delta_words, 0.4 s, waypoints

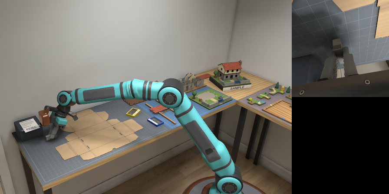R -485 910 1240, -41 87 -29, 59 0 -81, 13. Base. Camera 942, 1 47 88, 100 -3 0

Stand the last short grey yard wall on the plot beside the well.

R right 146 up 25 away 74 cw 9 close 6 B500500500
